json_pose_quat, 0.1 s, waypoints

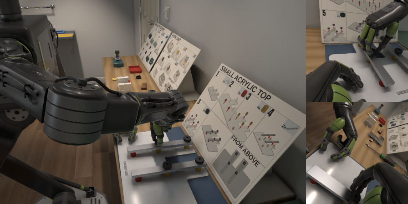R 435 -205 63, 1 1 -100, -1 100 1, 19, tips 15 30 124, 24 63 125, 7 66 125, -10 40 59, -21 40 53. L 329 -122 28, 0 -71 -71, -100 1 0, 21, tips 15 -29 124, 24 -64 125, 7 -65 125, -10 -40 67, -21 -39 60. Base. Camera 278 -810 544, 20 86 -47, 97 -22 0
{"right": {"position": [0.435, -0.205, 0.063], "rotation": [0.004, -0.005, 1.000, 0.005], "gripper": 0.019, "thumb": [0.015, 0.030, 0.124], "index": [0.024, 0.063, 0.125], "middle": [0.007, 0.066, 0.125], "ring": [-0.010, 0.040, 0.059], "little": [-0.021, 0.040, 0.053]}, "left": {"position": [0.329, -0.122, 0.028], "rotation": [0.272, 0.649, -0.657, 0.271], "gripper": 0.021, "thumb": [0.015, -0.029, 0.124], "index": [0.024, -0.064, 0.125], "middle": [0.007, -0.065, 0.125], "ring": [-0.010, -0.040, 0.067], "little": [-0.021, -0.039, 0.060]}, "base": [0.000, 0.000, 0.000]}

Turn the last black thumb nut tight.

{"right": {"position": [0.436, -0.206, 0.064], "rotation": [0.008, 0.218, 0.976, 0.004], "gripper": 0.003, "thumb": [0.016, 0.043, 0.120], "index": [0.022, 0.054, 0.123], "middle": [0.006, 0.056, 0.122], "ring": [-0.010, 0.041, 0.058], "little": [-0.021, 0.041, 0.052]}, "left": {"position": [0.330, -0.120, 0.022], "rotation": [0.273, 0.652, -0.656, 0.265], "gripper": 0.024, "middle": [0.006, -0.070, 0.127], "ring": [-0.010, -0.040, 0.066], "little": [-0.021, -0.039, 0.061]}, "base": [0.000, -0.001, -0.001]}
